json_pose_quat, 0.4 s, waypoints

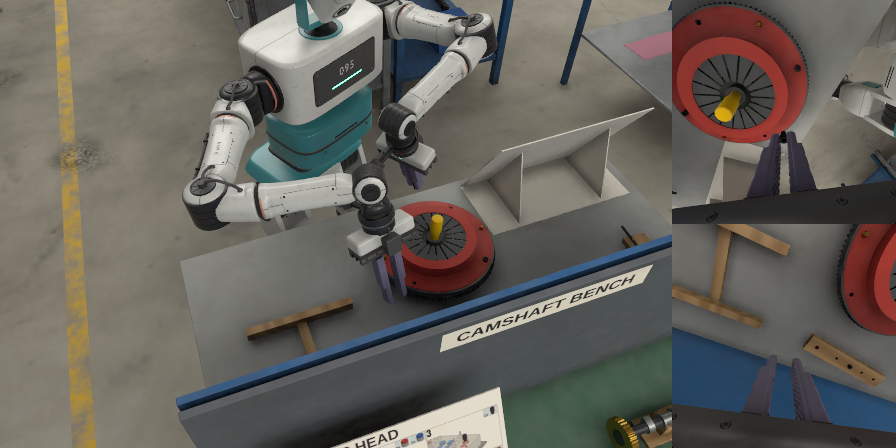R 548 -288 206, 33 -8 -94, 23 97 0, 22. L 368 1 191, -3 34 -94, -100 -9 0, 11. Base. Camera 969 -820 1203, -48 44 -75, 72 70 -5
{"right": {"position": [0.548, -0.288, 0.206], "rotation": [0.169, 0.112, 0.979, -0.020], "gripper": 0.022}, "left": {"position": [0.368, 0.001, 0.191], "rotation": [0.117, -0.727, 0.664, 0.126], "gripper": 0.011}, "base": [0.000, 0.000, 0.000]}

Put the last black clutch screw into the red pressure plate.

{"right": {"position": [0.547, -0.289, 0.206], "rotation": [0.170, 0.116, 0.978, -0.019]}, "left": {"position": [0.367, 0.001, 0.191], "rotation": [0.115, -0.725, 0.667, 0.130], "gripper": 0.000}, "base": [-0.022, -0.003, 0.189]}
